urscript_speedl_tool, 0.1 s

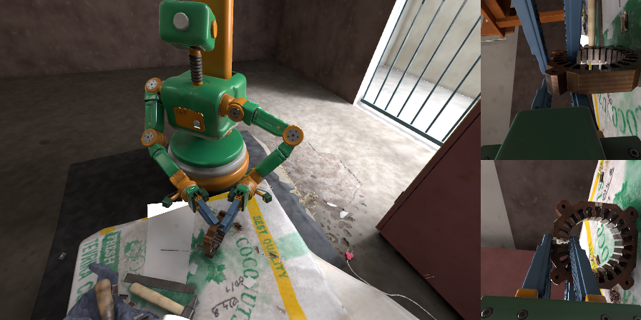R -45 560 358, 62 -1 -79, 1 100 0, 23. L -17 561 355, -41 -2 -91, 0 100 -2, 22. Camera 661, 3 65 76, 100 -5 0

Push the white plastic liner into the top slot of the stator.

speedl(in_tool([0.000, 0.000, 0.000, 0.00, 0.00, 0.00]), a=5) # right
rq_move(255) # right
speedl(in_tool([-0.073, 0.001, 0.001, 0.00, 0.00, 0.00]), a=5) # left
rq_move(185) # left
